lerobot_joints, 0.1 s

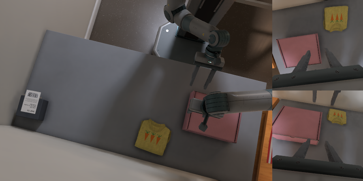R joints 4 -2 -46 126 -26 -99 34, 482 8 123, 64 1 -77, 1 -100 0, 60. L joints 74 14 -80 87 72 -94 -110, 635 11 205, 3 0 -100, 0 -100 0, 60. Torso joints 840. Base. Camera 795 -230 1245, -18 -5 -98, -26 97 0
{"right_j1.pos": 4.2, "right_j2.pos": -2.3, "right_j3.pos": -46.0, "right_j4.pos": 125.6, "right_j5.pos": -26.3, "right_j6.pos": -99.1, "right_j7.pos": 34.1, "right_grip.pos": 47, "left_j1.pos": 74.2, "left_j2.pos": 14.4, "left_j3.pos": -80.1, "left_j4.pos": 86.6, "left_j5.pos": 72.3, "left_j6.pos": -94.2, "left_j7.pos": -109.7, "left_grip.pos": 47, "t1.pos": 840.4, "forward.pos": 0.0, "left.pos": 0.0, "turn_left.pos": 0.0}

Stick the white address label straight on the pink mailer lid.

{"right_j1.pos": 4.2, "right_j2.pos": -2.3, "right_j3.pos": -46.1, "right_j4.pos": 125.6, "right_j5.pos": -26.4, "right_j6.pos": -99.1, "right_j7.pos": 34.1, "right_grip.pos": 47, "left_j1.pos": 74.2, "left_j2.pos": 14.5, "left_j3.pos": -80.1, "left_j4.pos": 86.8, "left_j5.pos": 72.3, "left_j6.pos": -94.3, "left_j7.pos": -109.6, "left_grip.pos": 47, "t1.pos": 840.4, "forward.pos": 0.1, "left.pos": -58.2, "turn_left.pos": 0.2}
